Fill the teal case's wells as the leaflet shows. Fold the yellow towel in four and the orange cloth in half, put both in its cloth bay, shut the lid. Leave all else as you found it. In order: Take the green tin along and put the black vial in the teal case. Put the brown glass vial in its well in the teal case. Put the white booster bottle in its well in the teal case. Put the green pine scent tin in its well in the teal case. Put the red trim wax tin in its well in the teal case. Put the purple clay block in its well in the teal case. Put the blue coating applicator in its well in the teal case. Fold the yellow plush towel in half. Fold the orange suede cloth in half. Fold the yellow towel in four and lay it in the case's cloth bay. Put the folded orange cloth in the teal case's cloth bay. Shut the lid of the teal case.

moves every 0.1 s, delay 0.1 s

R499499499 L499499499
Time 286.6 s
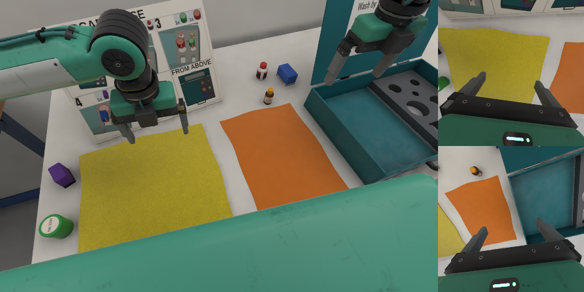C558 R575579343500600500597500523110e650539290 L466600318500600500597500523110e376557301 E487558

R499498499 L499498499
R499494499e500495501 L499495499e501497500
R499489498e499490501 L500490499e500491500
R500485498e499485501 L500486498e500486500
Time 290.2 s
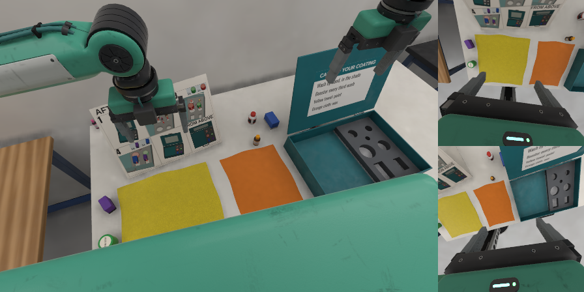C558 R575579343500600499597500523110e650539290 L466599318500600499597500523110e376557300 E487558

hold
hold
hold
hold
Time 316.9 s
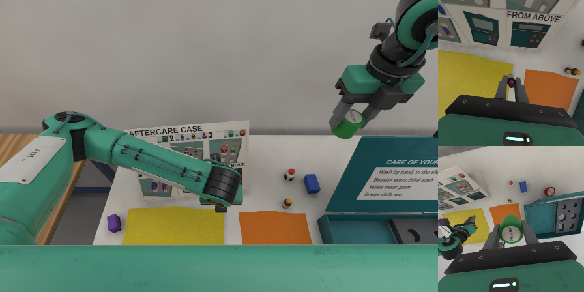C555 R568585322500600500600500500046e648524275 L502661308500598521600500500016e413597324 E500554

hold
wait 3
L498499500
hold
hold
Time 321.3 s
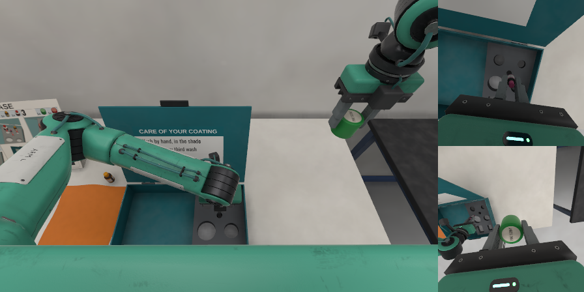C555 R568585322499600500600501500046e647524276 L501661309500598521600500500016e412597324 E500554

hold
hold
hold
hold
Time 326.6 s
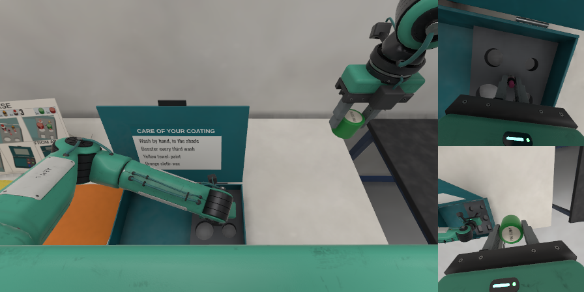C555 R568585322500600500600500500046e648524276 L499689306500598520600500500016e411611315 E500554

hold
hold
L499499499500500500510
hold
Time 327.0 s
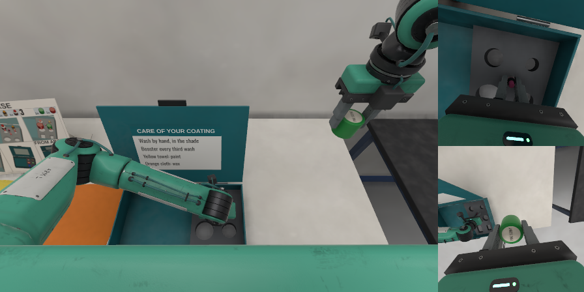C555 R568585322500600500600500500046e648524276 L499689306500598520600500500026e411611315 E500554

hold
hold
L499491500
L497469500e496484509
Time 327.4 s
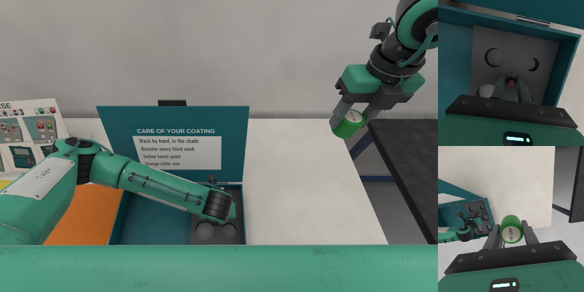C555 R568585322500600500600500500046e648524276 L499688306500598520600500500026e411610316 E500554

L488457500e486476510
L469467501499500500500e467475502
L452483503498500500500e451477492
L444492504498500500500e444478484
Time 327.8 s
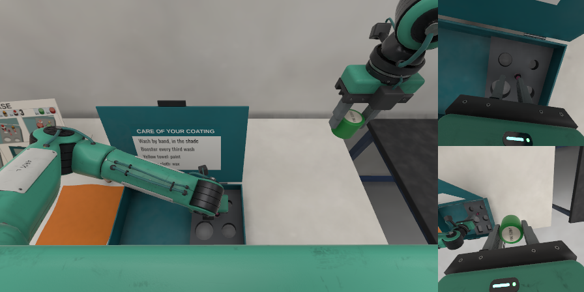C555 R568586322499600500600501500046e648524276 L487674308500598519600500500026e398600316 E500554

L442497504498500500500e444477479
L443499504498500500500e446476475
L443499504497499500500e447474471
L443499504
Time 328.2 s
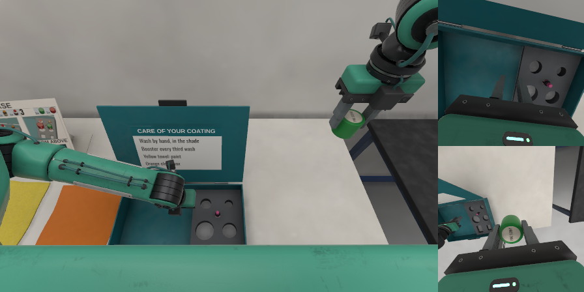C555 R568585322500600500600500500046e649524275 L463674310500599515600500500026e375590306 E500554

L443499504498500501500
L443499504498500501500
L443499505498500500500e463473461
L443499505498500500500e467472461
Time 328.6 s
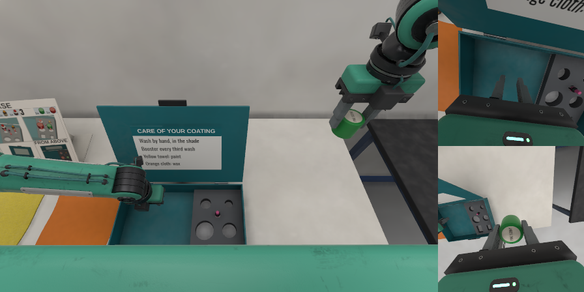C555 R568585322500600500600500500046e649524276 L439673312500599512600500500026e356579289 E500554

L444498504498500500500
L444498504498499500500
L443499505498499500500
L444499505498500500500
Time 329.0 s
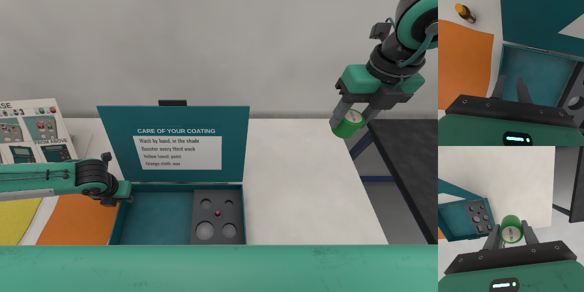C555 R568585322500600500600500500046e649524276 L415673315501600509600499501026e345570270 E500554

L443499505497500501500
L444498506497500501500
L448498512498500500508
L454499522498500500500e499493498
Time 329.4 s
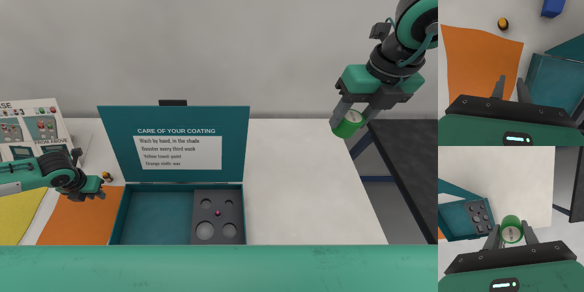C555 R568585322500600500600500500046e649524276 L391673319500600505600499501028e341565257 E500554

L466499534497500500522
L486498546497500501500
L501502550498500501510
L509511545499500501500
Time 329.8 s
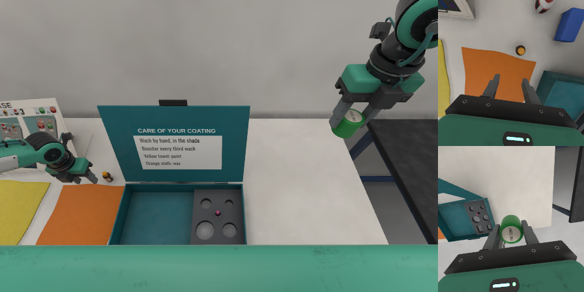C555 R568585322500600500600500500046e649524276 L382673336500600501600500501060e344565269 E500554

L509515533499499500500
L505509515
hold
hold
